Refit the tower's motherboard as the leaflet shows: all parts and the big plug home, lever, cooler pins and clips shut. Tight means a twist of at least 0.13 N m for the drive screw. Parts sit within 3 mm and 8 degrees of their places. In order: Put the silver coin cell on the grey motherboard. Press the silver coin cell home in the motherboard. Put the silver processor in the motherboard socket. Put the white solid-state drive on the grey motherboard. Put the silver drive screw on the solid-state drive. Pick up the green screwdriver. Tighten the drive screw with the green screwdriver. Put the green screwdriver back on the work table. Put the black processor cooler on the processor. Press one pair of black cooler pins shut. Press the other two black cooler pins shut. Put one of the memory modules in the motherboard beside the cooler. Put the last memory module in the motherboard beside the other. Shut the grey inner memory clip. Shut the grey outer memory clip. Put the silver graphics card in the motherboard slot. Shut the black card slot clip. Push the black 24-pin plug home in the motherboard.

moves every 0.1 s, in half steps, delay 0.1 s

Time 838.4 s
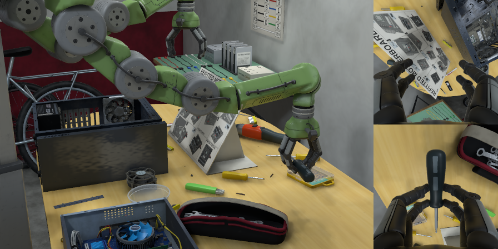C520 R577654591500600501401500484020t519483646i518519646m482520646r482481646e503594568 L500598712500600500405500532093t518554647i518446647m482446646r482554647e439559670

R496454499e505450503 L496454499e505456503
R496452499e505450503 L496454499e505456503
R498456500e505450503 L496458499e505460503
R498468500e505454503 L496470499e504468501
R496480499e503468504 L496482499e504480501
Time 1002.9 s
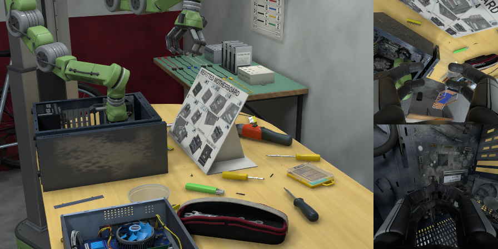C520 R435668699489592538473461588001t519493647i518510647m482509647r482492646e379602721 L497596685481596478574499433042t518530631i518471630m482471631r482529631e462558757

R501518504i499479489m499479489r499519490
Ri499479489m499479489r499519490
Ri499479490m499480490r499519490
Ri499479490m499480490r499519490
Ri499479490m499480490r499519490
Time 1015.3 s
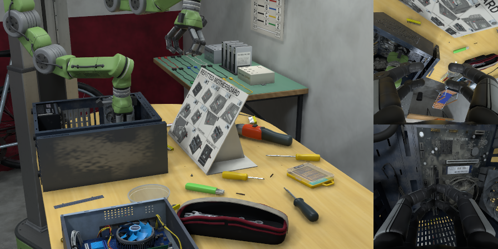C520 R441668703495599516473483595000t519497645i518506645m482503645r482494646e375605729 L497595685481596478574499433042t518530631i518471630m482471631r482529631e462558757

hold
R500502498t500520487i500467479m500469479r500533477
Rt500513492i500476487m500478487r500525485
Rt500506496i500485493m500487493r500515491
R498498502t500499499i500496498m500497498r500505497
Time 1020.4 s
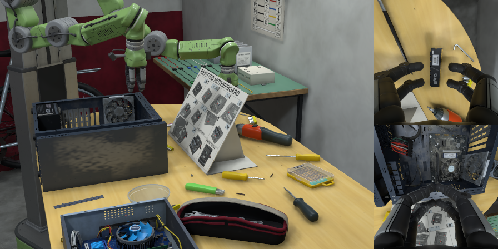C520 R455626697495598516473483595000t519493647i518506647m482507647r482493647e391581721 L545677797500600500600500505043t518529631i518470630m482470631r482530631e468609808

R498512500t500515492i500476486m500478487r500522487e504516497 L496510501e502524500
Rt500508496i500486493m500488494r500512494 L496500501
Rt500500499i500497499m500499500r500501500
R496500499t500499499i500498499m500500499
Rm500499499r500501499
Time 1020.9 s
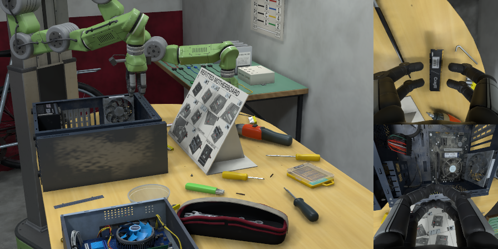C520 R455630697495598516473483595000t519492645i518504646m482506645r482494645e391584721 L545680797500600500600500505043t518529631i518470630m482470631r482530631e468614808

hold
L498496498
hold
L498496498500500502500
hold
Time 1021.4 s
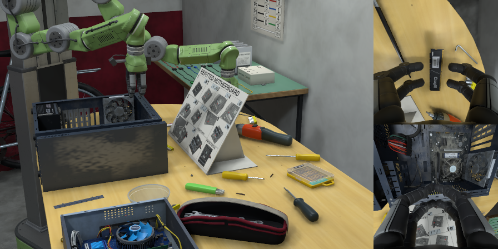C520 R455630697495598516473483595000t519491645i518504646m482507645r482493645e391585721 L545680797500600500600500505043t518529631i518470630m482470631r482530631e468614808

hold
Rt500502500r500503499
hold
Ri500497499m500497499
hold
Rt500502499
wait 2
L499522504500500498500
L501542506500502498500
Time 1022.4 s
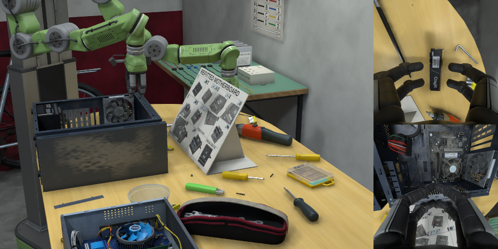C520 R455630697495598516473483595000t519491645i518504646m482507645r482493645e391585721 L545680797499600500600501505043t518529631i518470630m482470631r482530631e469613808

Rt500503499 L499542504
L498530500500500498500
Rm500497499 L498522500
Rr500503499 L496516501
L496506501
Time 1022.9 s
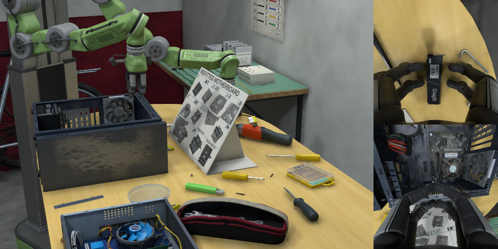C520 R455630697495598516473483595000t519491645i518504646m482507645r482493645e391585721 L546690798500600500600500504043t518529631i518470630m482470631r482530631e470614808

hold
Rm500496499
hold
Rr500504499
hold
Rr500504499
hold
Lt500497500i500503500m500503500r500497500
Lt500491500i500508500m500508500r500492500
Lt500488500i500512500m500512500r500488500
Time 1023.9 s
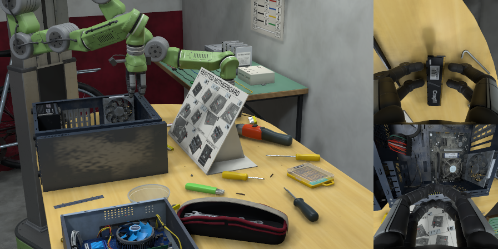C520 R455630697495598516473483595000t519491645i518504646m482506646r482493646e391585721 L545691798500600500600500504042t518529631i518471630m482471631r482530631e470614808

Lt500490500i500512500m500512500r500488500
Lt500503500i500502500m500502500r500498500
Lt500502498i500504497m500504497r500498498
Li500505496m500505496r500498497
Li500503497m500504497r500496497
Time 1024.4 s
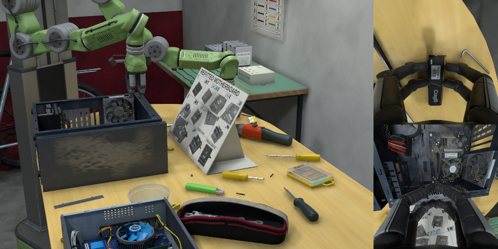C520 R455630697495598516473483595000t519491645i518504646m482506646r482493646e391585721 L545691798500600500600500504029t518523630i518478630m482478631r482522631e470614808

Li500502499r500496498
Lm500502499
hold
R496498501
R496490501 L498490500
R496474501e502474498 L498474500e504476499
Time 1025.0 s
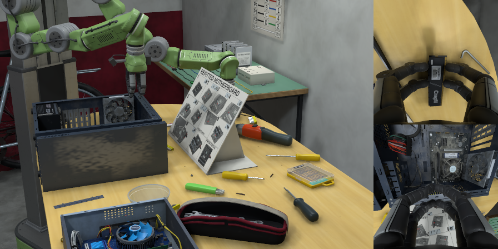C520 R455630697495598516473483595000t519491645i518504646m482506646r482493646e391585721 L545691798500600500600500504029t518524630i518479629m482479629r482523630e470614808

R498458498e504458497 L498456500e504456499
R496446499e504450497 L498444498e504448499
R494444501m500497499e504448497 L496444499e502452500
R496448501e504450497 L496446501e502452500
R498454500e504454497 L496452501e504452499
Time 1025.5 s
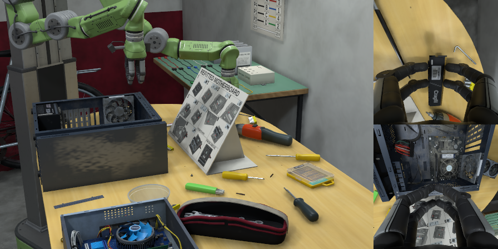C520 R455617697495599516473483595000t519491645i518504646m482507646r482494646e391574721 L546678798500600500600500504029t518524630i518479629m482479629r482523630e469605808

R498462500e504460497 L498460500e506452499
R498474500e502472498 L500472498t500499499e506458499
hold
Rt500502500 L496496501
hold
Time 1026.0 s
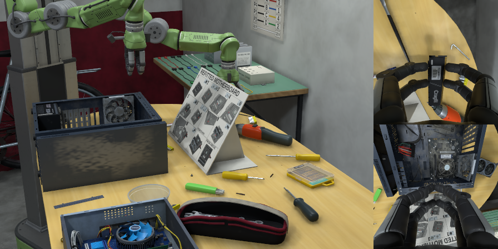C520 R455611697495598516473483595000t519491645i518504646m482507646r482494646e391565721 L546672798500600500600500504029t518524630i518479629m482479629r482523630e470595808

Rt500502499
hold
R498498498495496493500i500497499r500503499 L497482492m500502500
R503504495481484471500t500497500i500503500m500502500r500498500 L491440469498504500500
R507510493467476453500t500491501i500512501m500510501r500490501e434580538 L486402446498506502500
R507510493458474446500t500488501i500516501m500513501r500487501 L483386436500508502500
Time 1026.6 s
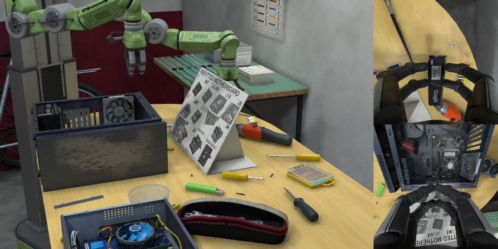C520 R457611696503599510467492594000t519491646i518505646m482507646r482493646e387570723 L545666795500600499600500503029t518524630i518479629m482479630r482522630e468595807

R509508494454474447500 L482386434498508502500
R511510494451474452500t500496500i500507500 L482390432499508504500m500503499
R515512491447476454500 L483394428499508504500
R517514491443478455500t500501500 L480398420499510504500
R515514491441480455500 L473406415501512506500
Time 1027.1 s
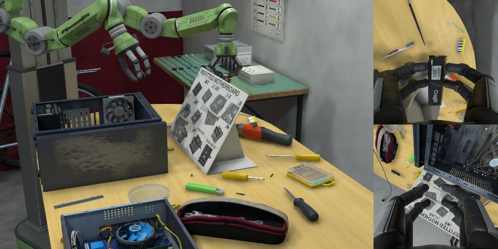C520 R461614693549584475454549574025t519479646i518520647m482520647r482481647e365592736 L541637777499600499600501496029t518524629i518479629m482479630r482522630e469587800

R513514492438484458500 L463418405501516506500
R512516490436488460500t500501500i500499500m500499500r500501500 L454434398501518504500
R514516489434490461500 L443456394503520504500e486450446
R515516493441492466500e473526507 L436474391505522505500e482460442
R508510501466494482500e486514502 L432490392505522505500
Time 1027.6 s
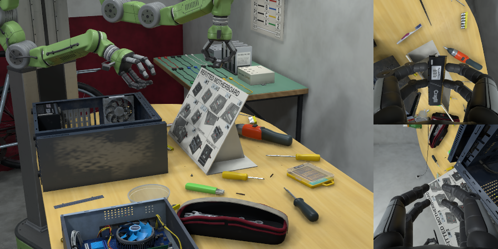C520 R466616689575543450471590532023t519481647i518520647m482520647r482481647e345605743 L532618754496600500598504483029t518524629i518479629m482479630r482522630e468574787

R503506504489498494500 L430500392503522506500
L431504394501522506500
L431506394501522504500
L429508397501520504500
L432510402499520504500
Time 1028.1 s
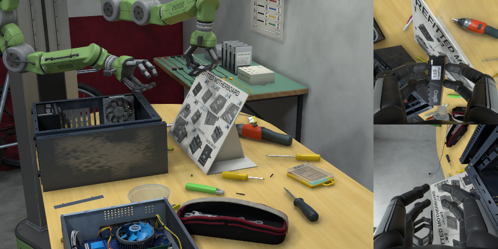C520 R468617689581522445481598512022t519481646i518519647m482519647r482481647e343607744 L512618721492599506592510461029t518524629i518479629m482479630r482522630e462570770

R498500500 L442512413499516504500
L450512425499514504500
L461510442496510503500
L470506457496508501500
L476504466498506500500
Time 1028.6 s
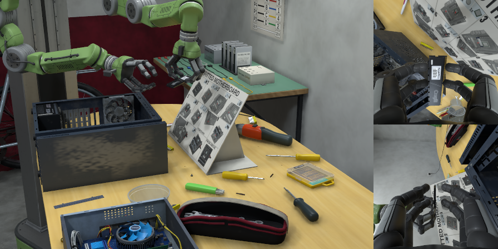C520 R468617689580522445481598512022t519481646i518519647m482519647r482481647e343607744 L497621698489599509584514448029t518524629i518479629m482479630r482522630e459566756

L481504475498506502500
L490502488
hold
hold
L499498504t500496500i500505500m500506498r500493498
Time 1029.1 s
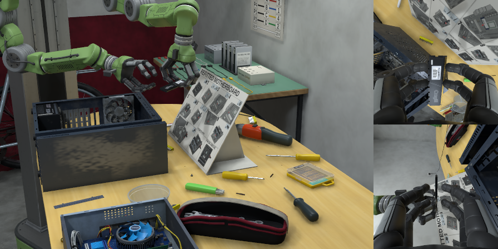C520 R468617689581522445481598512022t519481646i518519647m482519647r482481647e343607744 L493622692488599509582515444029t518524630i518479629m482479630r482522630e458563752

R498498502 Lt500495499i500506499m500507497r500492497
Li500507498m500508497r500491497
Lt500495498i500508497m500509497r500491496
Lt500494498i500509497r500490496
Lt500493497m500510496r500489495
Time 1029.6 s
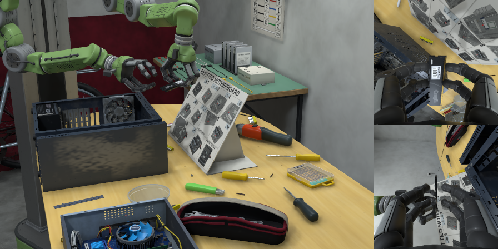C520 R468617689581522445481598512022t519481646i518519647m482519647r482481647e343607744 L493623692488599508582515444028t518523630i518480630m482480630r482521631e458564752

Li500510496r500488494
hold
hold
R501498504 L499498504
L499498506
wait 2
R520504488
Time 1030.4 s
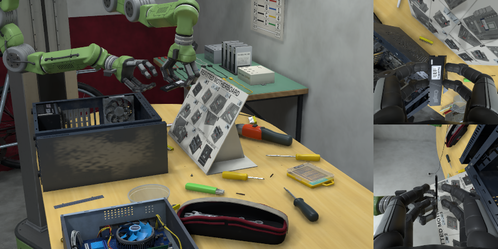C520 R468617689581522445481598512022t519481646i518519647m482519647r482481647e343607744 L493623693488599508582515445027t518523631i518480630m482480630r482521631e458564752

R543512476498500498500
R546512472
R540510475 L500500502
R529506483
R518506489
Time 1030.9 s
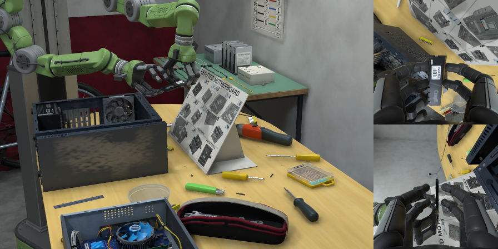C520 R479620682581521445482598511022t519481646i518519647m482519647r482481647e353608741 L493623693488599508582515445027t518523631i518480630m482480630r482521631e458564752

R507502495
hold
hold
hold
Rt500502500i500497500m500497500r500504500
Rt500505500i500495500m500494500r500506500
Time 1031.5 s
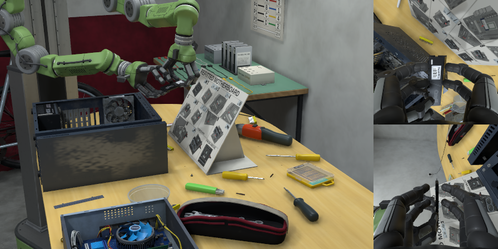C520 R480620681581521445482598511022t519481646i518519647m482519647r482481647e356608740 L493623693488599508582515444027t518523631i518480630m482480630r482521631e458564752

Ri500495500r500506500
Rt500505500i500494500m500494500r500506500
Rt500505500i500494500m500494500r500506500
Rt500505500i500494500m500494500r500506500
Rt500505500i500497499m500499499r500506499
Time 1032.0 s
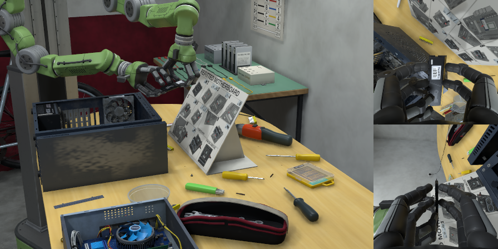C520 R480620681581521445482598511009t519488646i518513647m482512647r482489647e356608740 L493623693488599508582515445027t518523631i518480630m482480630r482521631e458564752

R500498502t500505500i500500499m500500499r500502499
Rt500501500i500496499m500496499r500504499
Rt500504497i500487495m500487495r500510495
Rt499509495i500480491m500479491r500517492
Rt499513493i500478489m500477489r500521489
hold
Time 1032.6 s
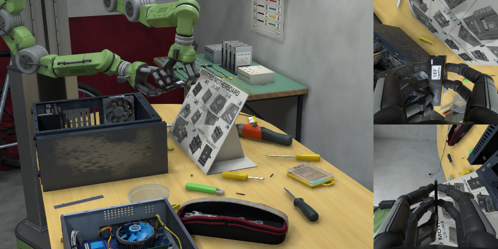C520 R480620681581521445482598511003t519492646i518510647m482510647r482492647e356608740 L493623693488599508582515445027t518523631i518480630m482480630r482521631e458564752

Rt500512494i500480490m500479490r500521489
hold
Lt500492496m500509497
hold
Lt500494497i500507497m500507498r500491495
Lt500498499i500503499m500503499r500497499
Lt500501500i500499500m500499500r500501500
Lt500502500
Lt500502500i500498500m500498500r500502500
Lt500503500i500497500m500497500r500503500
Lt500505500i500493500m500494500r500507500
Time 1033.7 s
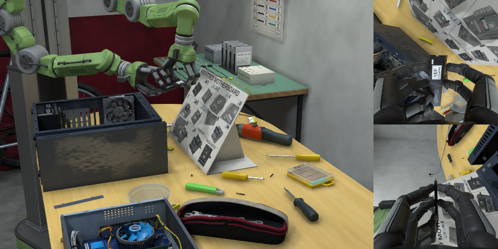C520 R480620681581521445482598511001t518492646i518509646m482509647r482492647e356608740 L493623693488599508582515444031t518525631i518478630m482478630r482522630e458564752

Li500493500m500494500r500509500
Lt500502500r500509501
Lr500503500
hold
Lm500499500r500498500
L498494502
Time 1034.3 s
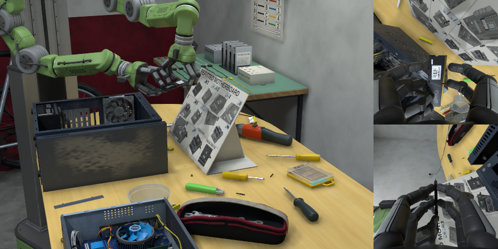C520 R480620681581521445482598511001t518492646i518509646m482509647r482492647e356608740 L493623693488599508582515445042t518529631i518471631m482472630r482530630e458564752

L500476502r500499500
L502456500
L504448499
L504452499
L502470502
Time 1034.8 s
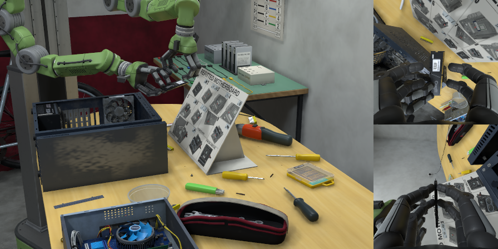C520 R480620681581521445482598511001t518492646i518509646m482509647r482492647e356608740 L494614692488599508582515445042t518529631i518471631m482471630r482529631e458559751

hold
hold
hold
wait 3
R465504510528500511500 L498484502
R433508522555498525500 L498472502
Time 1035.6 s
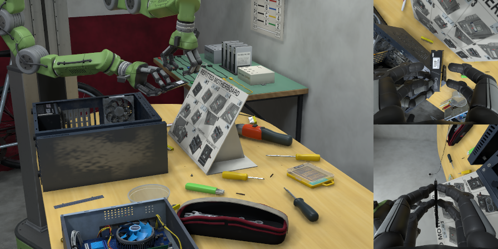C520 R480621681580524445481597513001t518492646i518509646m482509647r482492647e356608740 L495611692488599508582515445042t518529631i518471631m482471630r482529631e459557751

R420508530565498533500 L497462505
R419508526565500535500 L495458505
R420512520565504537500 L498442502
R421518512566508541500i499481491m499479489r499521489 L498430502
R420522506564512544500 L501450504
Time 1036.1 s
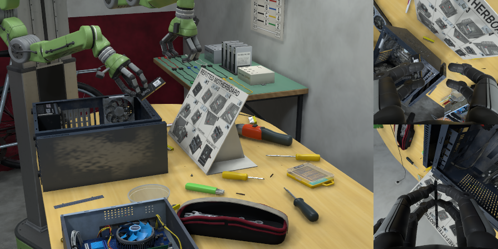C520 R458626688564572473456563564001t518492646i518509646m482509647r482492647e351598742 L494599692488599508582514445042t518529631i518471631m482471630r482529631e459550750

R419524502563514546500 L499480504
R417530502559516549500
R419536502556518551500
R432546506550518554500
R449554509544516553500
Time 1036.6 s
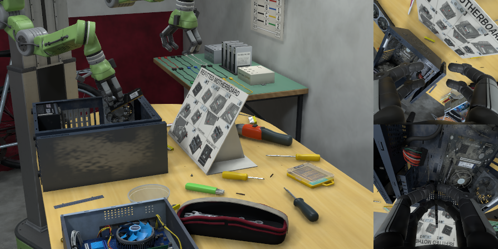C520 R435635689527595514455499589001t518492646i518509646m482509647r482492647e360590733 L494595692488599508582515445042t518529631i518471631m482471630r482529631e459545750

R472562515535514551500
R493568519526512544500
R505558517516508532500
R509546515510506521500 L499498504
R510536512504504511500
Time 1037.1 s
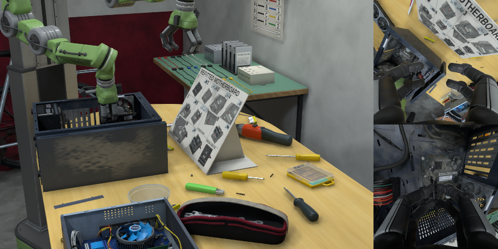C520 R430652694493592539473461588001t518492646i518509646m482509647r482492647e375586720 L495595692488599508582515445042t518529631i518471631m482471630r482529631e459545750

R510534510501502506500
R512534508
R512534508
R513536506
R515538505
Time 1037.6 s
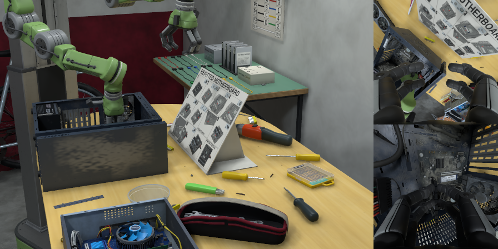C520 R433662696489591541476458587001t518492646i518509646m482509647r482492647e380590718 L494595692488599508582515444042t518529631i518471631m482471630r482529631e459545750

R514536508
R509532507
R505528505
R505526505
R503516504
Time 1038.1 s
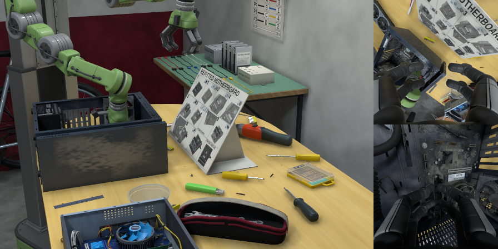C520 R437672697489591541476458587001t518492646i518509646m482509647r482492647e384593717 L495595692488599508582515445042t518529631i518471631m482471630r482529631e459545750

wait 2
R496498503500500500500
Ri499481491m499479489r499521489
Ri499481491m499479489r499521489
Ri499481491m499479489r499521489
Ri499481491m499479489r499521489
Ri499481491m499479489r499521489
Ri499481491m499479489r499521489
Ri499481491m499479489r499521489
Rt501513493i499481491m499479489r499521489
Ri499481491m499479489r499521489
R500502500i499481491m499479489r499521489
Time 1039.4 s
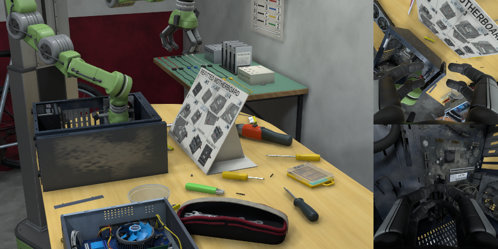C520 R437673697489591541476458587001t519492646i518509646m482509647r482492647e384594716 L494595692488599508582515445042t518529631i518471631m482471630r482529631e459544750

R498504500502500500500t500512494i499481491m499479489r499521489
R498504502i499481491m499479489r499521489
R500504502i499481491m499479489r499521489
Ri499481491m499479489r499521489
R497502505i499481491m499479490r499521490
